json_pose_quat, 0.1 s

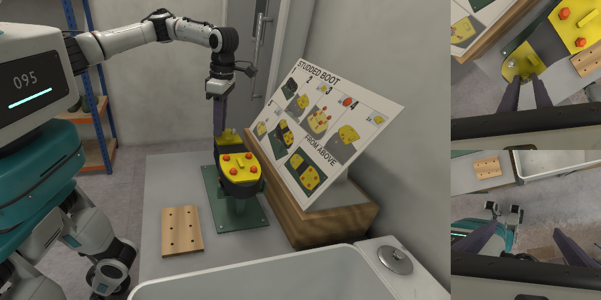R 236 -229 447, 0 0 -100, 0 -100 0, 128. L 473 277 180, 0 0 -100, -18 -98 0, 27. Base. Camera 549 -387 536, -7 84 -54, 99 12 6
{"right": {"position": [0.236, -0.229, 0.447], "rotation": [0.000, -1.000, 0.000, 0.000], "gripper": 0.128}, "left": {"position": [0.473, 0.277, 0.180], "rotation": [0.000, -0.996, 0.088, -0.001], "gripper": 0.027}, "base": [0.000, 0.000, 0.000]}

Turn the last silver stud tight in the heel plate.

{"left": {"position": [0.473, 0.278, 0.190], "rotation": [0.000, -1.000, -0.014, -0.002]}}
